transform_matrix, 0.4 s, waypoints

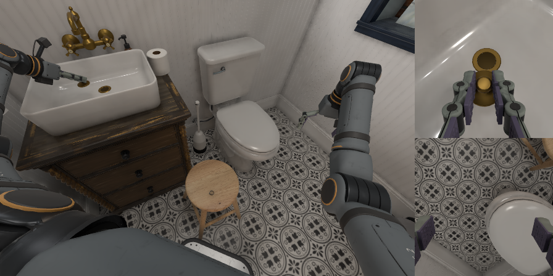R 641 -216 833, 0 0 -100, 0 100 0, 106. L 525 733 919, 71 2 -70, 3 -100 1, 19. Camera 125 28 1306, 58 21 -79, 34 -94 0
right matrix: -1.000 0.000 -0.002 0.641 0.000 1.000 -0.001 -0.216 0.002 -0.001 -1.000 0.833; gripper: 0.106
left matrix: 0.703 0.032 0.710 0.525 0.028 -0.999 0.017 0.733 0.710 0.007 -0.704 0.919; gripper: 0.019

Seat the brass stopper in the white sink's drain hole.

right matrix: -1.000 0.000 -0.001 0.641 0.000 1.000 0.000 -0.216 0.001 0.000 -1.000 0.833
left matrix: 0.677 0.272 0.684 0.577 0.193 -0.962 0.191 0.730 0.710 0.003 -0.704 0.883; gripper: 0.013
